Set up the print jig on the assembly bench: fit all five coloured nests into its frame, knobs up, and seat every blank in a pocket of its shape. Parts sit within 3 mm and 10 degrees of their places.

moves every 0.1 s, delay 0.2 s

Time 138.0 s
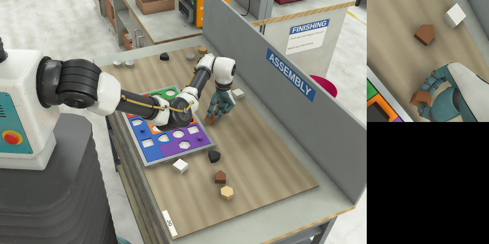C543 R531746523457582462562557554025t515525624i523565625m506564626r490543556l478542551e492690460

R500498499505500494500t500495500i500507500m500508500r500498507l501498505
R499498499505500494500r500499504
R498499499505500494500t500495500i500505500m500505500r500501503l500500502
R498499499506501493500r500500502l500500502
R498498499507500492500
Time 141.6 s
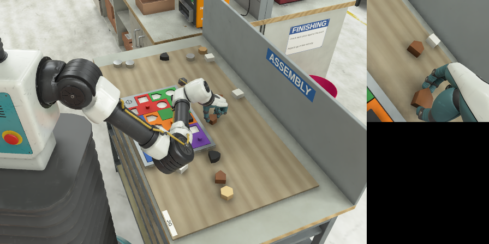C543 R531748523500600500573500568035t515520625i524570626m506570626r490540566l478539559e493697427

Ri499497499r500500497l501501497
Ri500496499r500500497
Rr500500497l500500498
Rr500500497l500500498
hold
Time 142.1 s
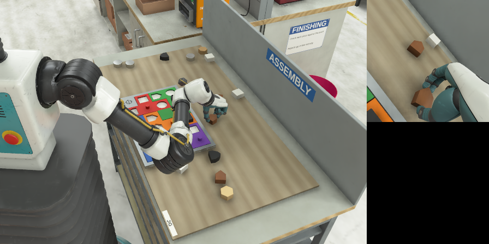C543 R531748523500600500573500568033t515522624i524570625m506570625r490540562l479540556e493697427

R499496500r500501497l500501498
R499492500
R499485501r500501498l500501498
R497477501
R492473504500501500500r499501498l500501498
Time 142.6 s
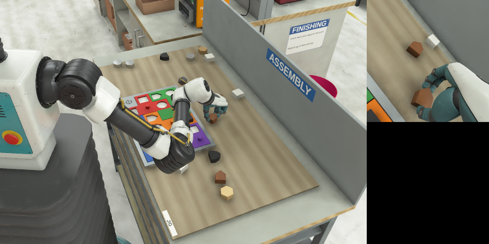C543 R531746523500600500573500568033t515522624i524570625m506570625r490541558l479541553e494697427

R483474510500502500500
R470480518500505500500
R457488525500507500500r500502499
R447495531500509500500
R442498535500510500500t500511497i499495499m500494498r500501500
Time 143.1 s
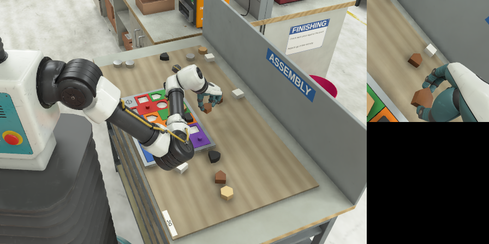C543 R523736528500600500577500564033t515522624i524570625m506570625r490542556l478542551e493697431

R441499535499510500500t500513497i499494499m500493498
R440499535499510500500t500509499i499496500m500494499
R441499534500510500500
R442499533500510500500
R447500530500509499500t501510498m500494498
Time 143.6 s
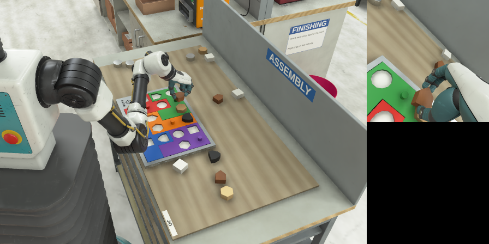C543 R495735545500600499586501551033t515522624i524570625m506570626r490543556l478542551e459711456

R456504525500508499500
R469509517500506500500
R482514509t500511498i499495499
R492514503t500510498i499496499
R498511500t500509498m500495498
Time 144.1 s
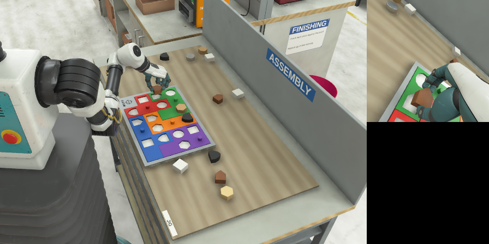C543 R473738558500600499592500538033t515522624i524570625m506570626r490543556l478542551e435707471

R499506499
hold
hold
hold
hold
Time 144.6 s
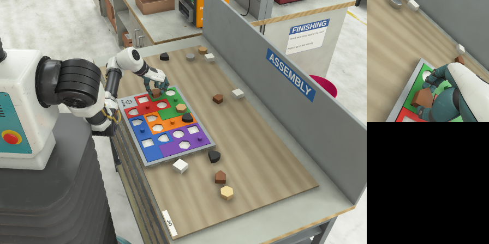C543 R472743558500600499592501538033t515522624i524570625m506570625r490543556l478542551e434707471

hold
R500498498
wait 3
R499498498500501500500
R499498498500502499500
R499499499500503499500
R499500499
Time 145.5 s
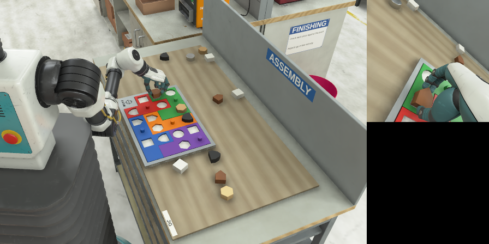C543 R472743558500600499592501538033t515522624i524570625m506570625r490543556l478542551e434707471

hold
R499500499500501500500
R499501499
R499503499
R499504499
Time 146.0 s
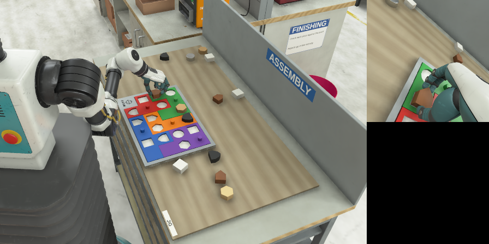C543 R472743558500600499594500535033t515522624i524570625m506570625r490543556l478542551e433707471

R500503499
hold
hold
hold
Rt500505499i500498499m500498499
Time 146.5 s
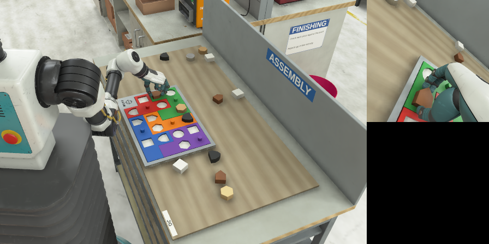C543 R473745558500600499594500535033t515522624i524570625m506570625r490543556l478542551e434707471

Rt500500501i500499500m500499500
Rt500498500i500502500m500502500
Rt500496500i500504500m500504500
hold
Rt500498500i500503500m500504500
Rt500501500r500499502l500500503
Rt500501500r500498506l501498505
R499496499r500499504l501497506
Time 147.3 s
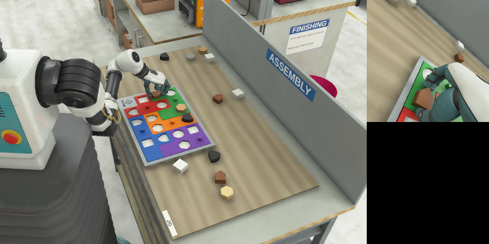C543 R473745558500600499594500535042t515517625i524574625m506575625r490543556l478542551e434707471

R499493499r500497504l500499503
R498486499r500498504l500500502
R498479499l500500502
R499478500t500496500i500504500m500503500
R499482500r500501501
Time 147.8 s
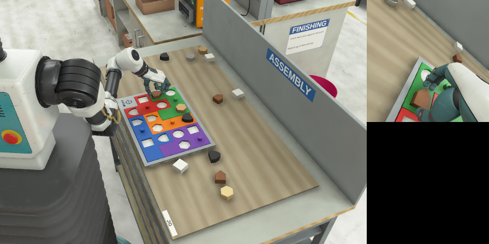C543 R472742557500600499594500535042t515518624i524575625m506575625r490539563l478540557e433707471

R499488499t500497500r500501501l501500501
R499493499r500501501
Rr500500501l500499501
Rr500500501
hold
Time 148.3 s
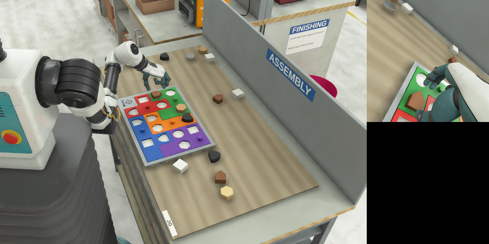C543 R472736558500600499594500535049t515515624i524578625m506578625r490540565l479540559e433706472

hold
B505503498
B513507495
B522513491
B529518488
B536522485
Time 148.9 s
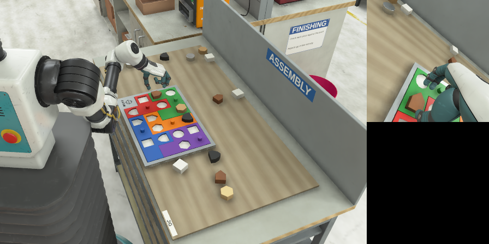C543 R472736559500600500594500534049t515515624i524578625m506578625r490540566l478539560e432706475

B542524484
B545526483
B545526482
B544525482
B541524483
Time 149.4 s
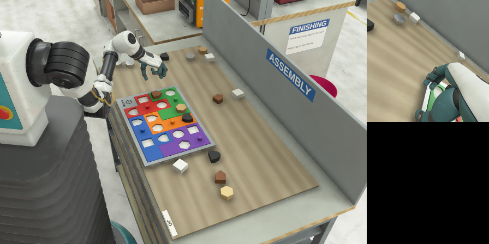C543 R468736577500600499596500528049t515515624i524578625m506578625r490540566l478539560e425706493

B535521486
B529517488
B521512491
R500497497501500500500 B513508495
hold
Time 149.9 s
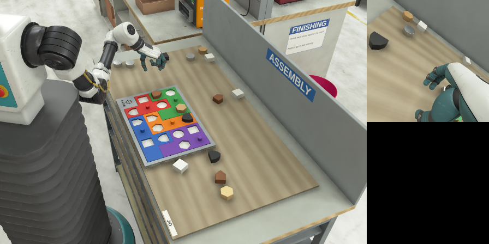C543 R467736593500600499597500523049t515515624i524578625m506578625r490540566l478539560e418706511

R500498498
hold
hold
hold
hold
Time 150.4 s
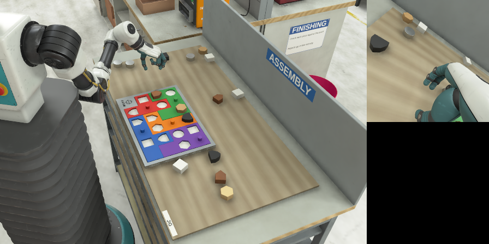C543 R467736593500600500597500523049t515515624i524578625m506578625r490540566l478539560e417707514

hold
hold
hold
R505498497
R513498495500499500500
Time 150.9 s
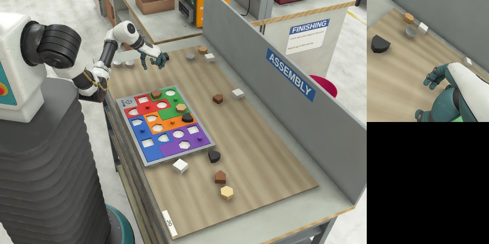C543 R467736594500600499597500523049t515515624i524578625m506578625r490540566l478539560e417706515

R526498491500497500500
R539498486500496500500
R551498482500495500500
R559498479500494500500
R562498478501494500500
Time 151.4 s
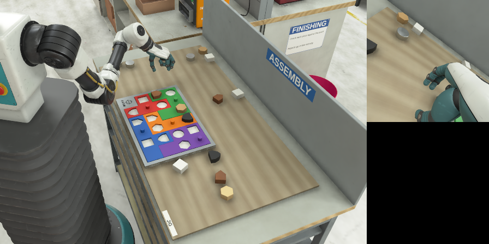C543 R479736590500600499596500526049t515515624i524578625m506578625r490540566l478539560e425707512

R563497478501494500500
R562497478500494499500
R562497478500493499500
R562498478500493500500
R563498478501494500500
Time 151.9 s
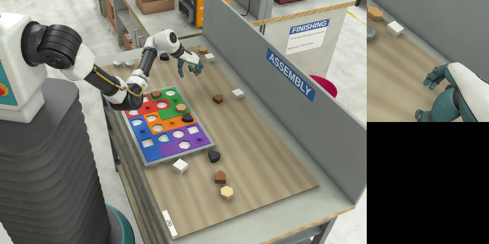C543 R510736580500600499593500537049t515515624i524578625m506578625r490540566l478539560e450705501

R563498478501494500500
R563498478500494499500
R560500479500494499500
R556503481500495499500
R544509484501496499500
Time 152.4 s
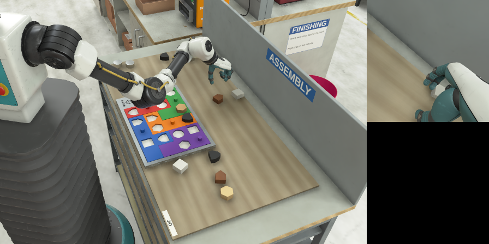C543 R542737569499600499588501547049t515515624i524579625m506578625r490540566l478539560e470694493

R531512489501497499500
R516512493
R506507497
R499503499
R498499499
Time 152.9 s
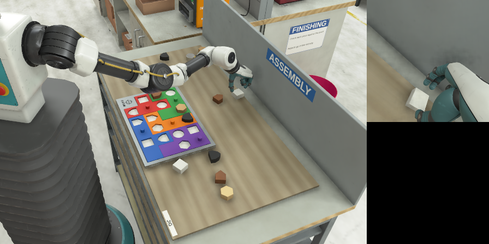C543 R560742563500600500586500552049t515515624i524579625m506578625r490540566l478539560e476684500

hold
hold
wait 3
R497497499
hold
hold
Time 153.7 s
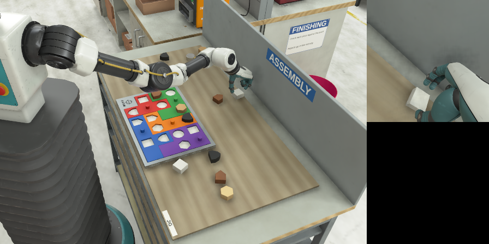C543 R560743563500600500586500552049t515515624i524579625m506578625r490540566l478539560e476684501

hold
R498499499
R498502499
R497506499
R497509499t500505500i500495500m500495500
R498508499
R498505499t500505500m500495500
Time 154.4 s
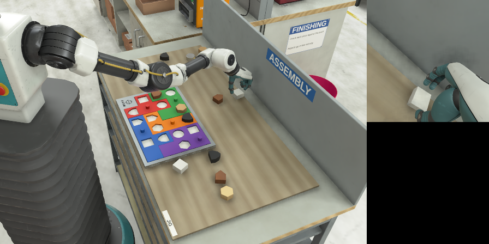C543 R560744563500600500586500552049t515515624i524579625m506578625r490540566l478539560e475684502

Rt500505500i500496500m500495500
R497499498t500504500i500496500m500495500
Rt500499500i500496500m500499500
Rt500504499i500499500m500498499
Rt501510498i499498499m500496498r500501498l501501498
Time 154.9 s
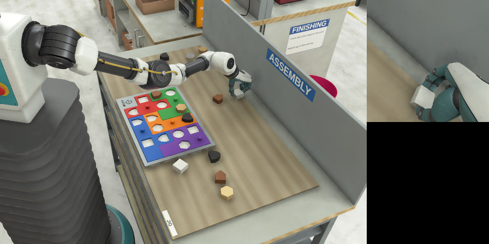C543 R560747564500600500586500552037t515520625i524572625m506572626r490540566l478539560e475683504

Rt501515497i499496499m500494498r500500497
Ri499495499m500494498r500500497l501501497
Rt501514497i500494499m500493498r500500497
Rr500500497l500500498
Rr500500497l500500498
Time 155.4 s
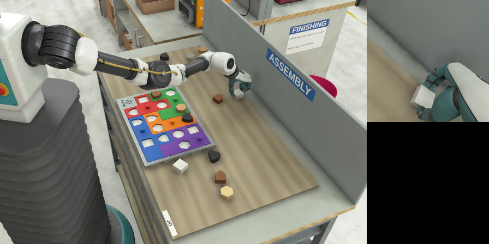C543 R560748563500600500586500552035t515522624i523572625m506571625r490540563l479540557e475683504

Ri499494499r500500497l500500498
R498495499
R498491499r500501497l500501498
R497483498500499500500
R495474498
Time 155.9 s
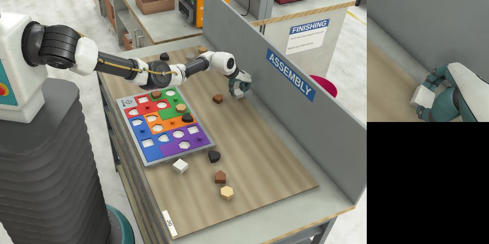C543 R560747563500600500586500552035t515522624i524572625m506571625r490540559l479540554e475683504

R489469497500496500500t500513497r499501499l500501498
R478472496500492500500
R464481494500486500500
R451489494500481501500r500501499
R442495493500478501500
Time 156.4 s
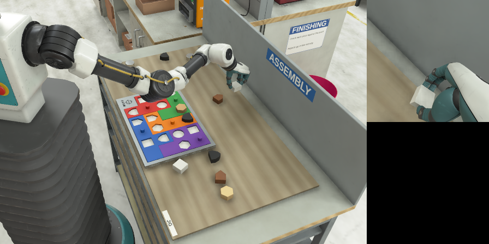C543 R555736563501600500581499558035t515522624i524572625m506571625r490542557l478542551e477686492

R435498492500475501500
R431499491500473501500
R427499491500471501500
R427499492500471501500
R427499492500471501500
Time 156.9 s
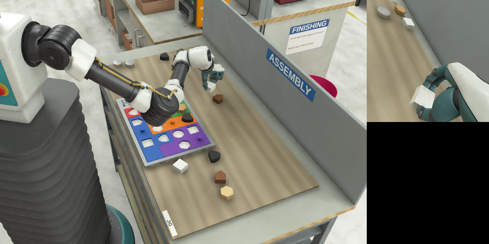C543 R525735559501600500552500585035t515522624i524572625m506571625r490542556l478542551e482685465

R428498492500471501500
R428498492500471501500
R429499493500472501500
R428499493500472501500
R431500493500473501500
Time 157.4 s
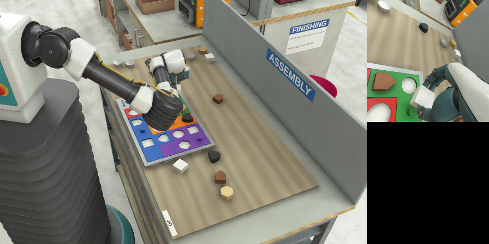C543 R490735555501600500506500600035t515522624i524572625m506571625r490542556l478542551e485676451

R440502494501476501500
R452506496501481501500
R468512498500487501500
R481515500500493501500
R493514501500497500500
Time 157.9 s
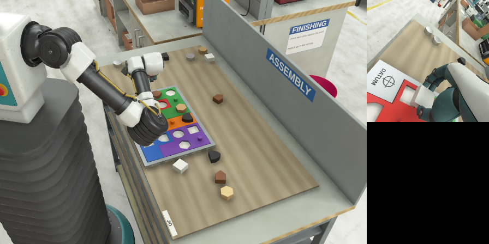C543 R461736551500600501467499594035t515522624i524572625m506571625r490542556l478542551e474690449

R498509501500499500500
R500504501
hold
hold
hold
